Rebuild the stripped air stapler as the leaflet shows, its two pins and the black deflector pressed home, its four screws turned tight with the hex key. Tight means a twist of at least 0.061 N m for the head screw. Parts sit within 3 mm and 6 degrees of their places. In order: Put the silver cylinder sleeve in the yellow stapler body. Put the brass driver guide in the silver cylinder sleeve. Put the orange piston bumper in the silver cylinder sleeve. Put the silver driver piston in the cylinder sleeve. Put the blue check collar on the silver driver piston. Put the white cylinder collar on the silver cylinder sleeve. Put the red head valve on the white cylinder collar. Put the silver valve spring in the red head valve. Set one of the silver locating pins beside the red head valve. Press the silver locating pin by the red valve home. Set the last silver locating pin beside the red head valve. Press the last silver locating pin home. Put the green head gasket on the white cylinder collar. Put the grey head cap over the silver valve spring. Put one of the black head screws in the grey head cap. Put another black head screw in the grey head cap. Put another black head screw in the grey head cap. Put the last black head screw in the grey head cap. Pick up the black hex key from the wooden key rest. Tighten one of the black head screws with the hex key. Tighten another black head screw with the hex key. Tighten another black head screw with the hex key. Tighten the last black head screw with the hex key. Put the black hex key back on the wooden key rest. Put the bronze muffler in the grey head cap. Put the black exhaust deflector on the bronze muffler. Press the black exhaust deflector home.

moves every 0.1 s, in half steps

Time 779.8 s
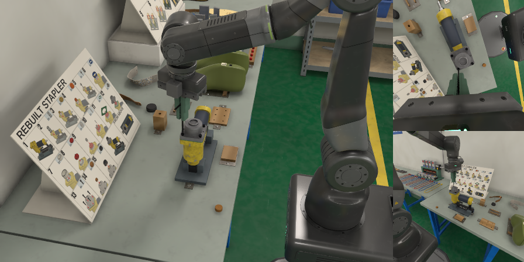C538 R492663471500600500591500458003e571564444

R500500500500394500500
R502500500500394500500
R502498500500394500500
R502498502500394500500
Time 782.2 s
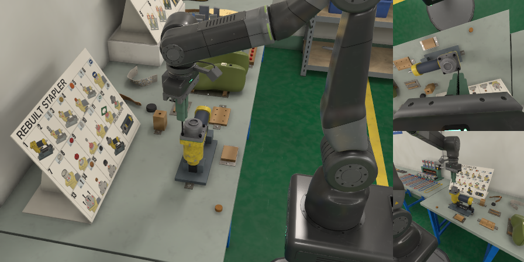C538 R492664471500600500466500406003e571564444

R502504500
R502506500
R500506500
R502504500
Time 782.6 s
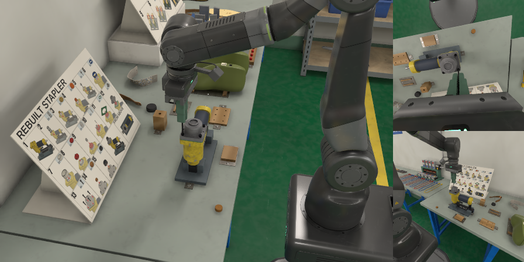C538 R492665471500600500470500405003e570564444

hold
hold
R502500500500542500500
R502500500500588500500
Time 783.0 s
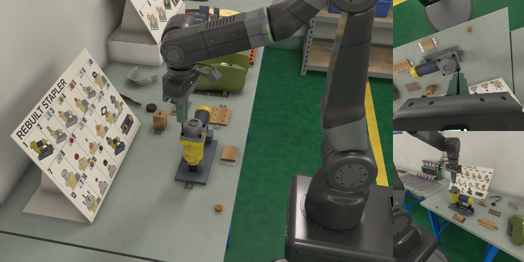C538 R492665471500600500449500414003e570564444

R502500500500602500500
R502500500500602500500
R502500500500604500500
R502500500500604498500
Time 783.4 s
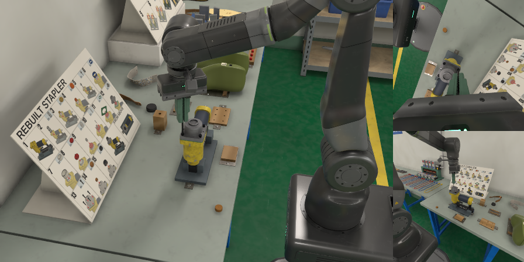C538 R492665471499600500406499466003e571564444

R502500500500604498500
R502500500500604500500
R502500500500602500500
R502500500500602498500
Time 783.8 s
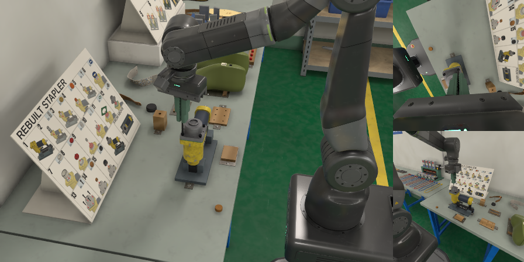C538 R492665471500600500414500552003e571564444

R502500500500604498500
R502500500500604500500
R502500500500604500500
R502500500500604500500
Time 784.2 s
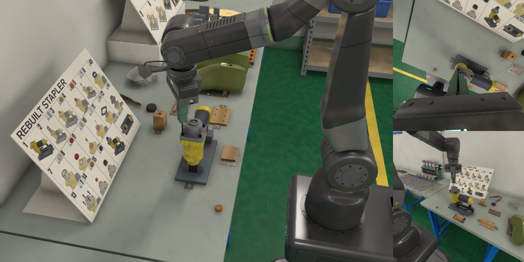C538 R492665471500600500477500597003e570564444

R502500500500604500500
R502500500500604500500
R502500500500602500500
R502500500498602500500
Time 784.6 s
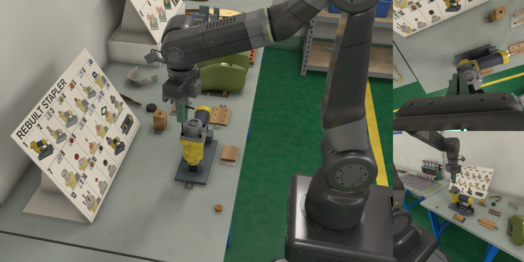C538 R492665471500600500553500585003e571564444

R502500500498604500500
R502500500500604500500
R502500500500604498500
R502500500500604500500
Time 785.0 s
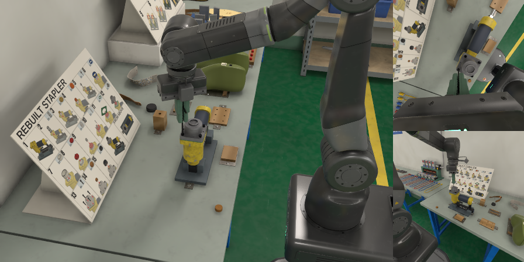C538 R492665471500600500598500521003e570564444

R502500500500604500500
R502500500500602500500
R502500500500602500500
R502500500500604500500
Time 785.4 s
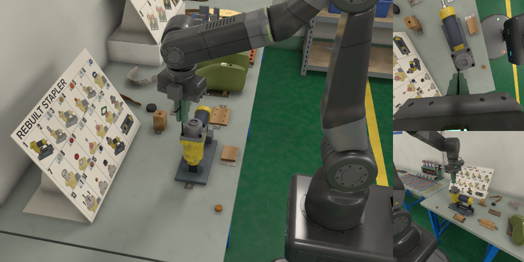C538 R492665471500600500584500446003e570564444

R502500500500604500500
R502500500500604500500
R502500500500604500500
R502500500500596500500
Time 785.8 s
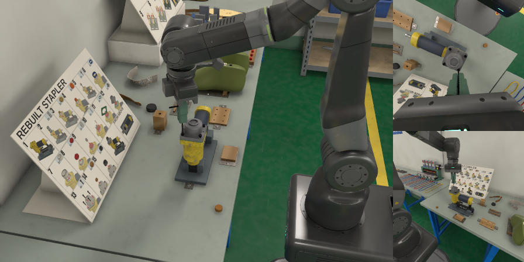C538 R492665471500600500521500402003e570564444

R502500500500560500500
R502500500500522500500
hold
hold
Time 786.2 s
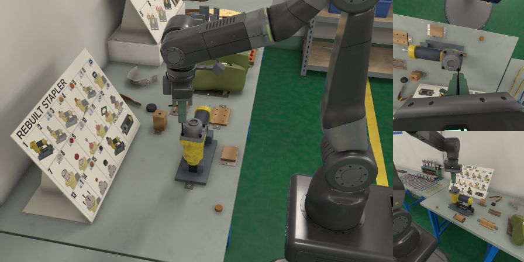C538 R492665471500600500504500400003e570564444

R502498500498494500500
R502498500498486500500
R502498500500482500500
R502498500500482500500
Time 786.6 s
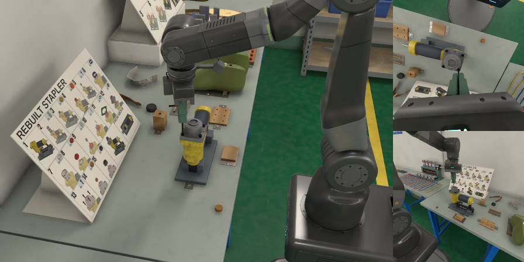C538 R492665471500600500515500401003e571564444

R502490500500484500500
R500482500500480500500
R500482500500456500500
R502484502500432500500
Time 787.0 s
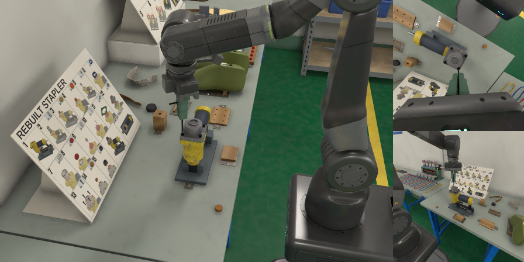C538 R492662471500600500541500409003e572564444

R503484503500414500500
R501484504500402500500
R501486504500398500500
R503488505500396500500
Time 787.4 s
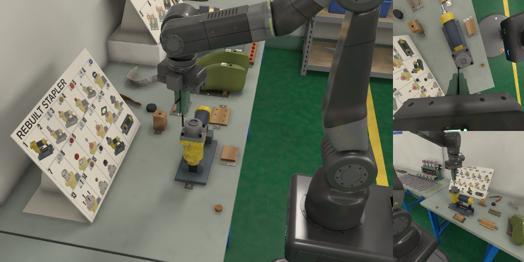C538 R493659472500600500592500460003e573564444

R503488505500396500500
R501488506500396500500
R502490508500396500500
R504492509500398500500
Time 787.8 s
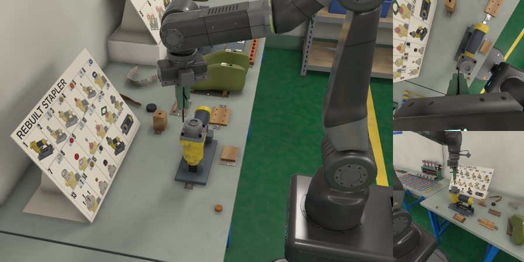C538 R493657473500600500593500538003e573564444

R504494509500398500500
R504494507500396500500
R502496510500396500500
R502496510500396502500
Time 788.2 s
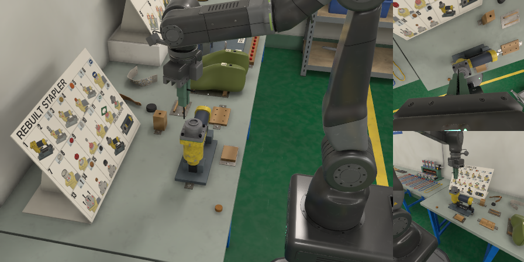C538 R493656475500600500538500592003e574564444

R504498509500396502500
R504498509502396500500
R504500509502396500500
R502502510500396500500
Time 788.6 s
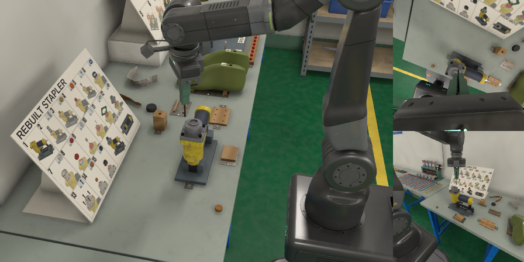C538 R494656477500600500470500595003e574564444

R504502509500396500500
R504502509500396500500
R504504509500396500500
R502506510500398500500
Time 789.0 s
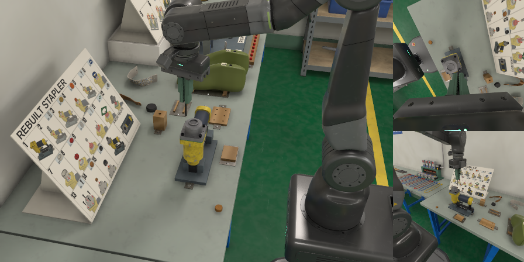C538 R494657480500600500407500536003e573564445

R502508508500398500500
R504508507500396502500
R503510505500396502500
R503512505500396500500
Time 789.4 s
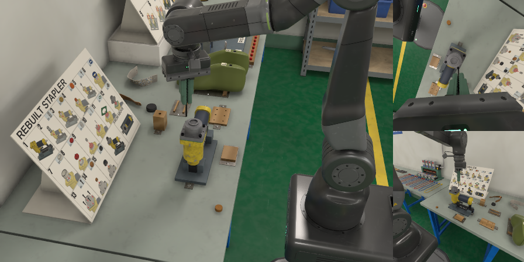C538 R495659481500600500405500468003e572564445

R501514504502398500500
R501514504500404500500
R502512502500424500500
R502510500500446500500
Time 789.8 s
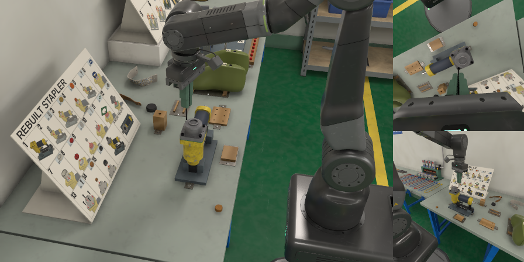C538 R495662482500600500452500412003e571564446

R502508500500470502500
R502508500
R502506500
R502506500
